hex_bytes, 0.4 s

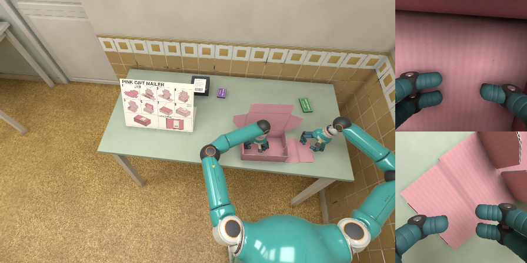R 557 1103 550, -30 95 2, -77 -25 59, 28, tips 0 -22 128, 12 23 129, -12 23 129. L 289 1172 570, 1 100 -1, -100 1 5, 40, tips 0 29 129, 12 -28 130, -12 -28 130. Base. Camera 1174, -3 86 51, 100 3 0

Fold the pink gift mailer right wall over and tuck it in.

7226498BB9BC78B208AF58007AE82180085081A80084C81A80080080080080080097D800800800800800800800800800800800800
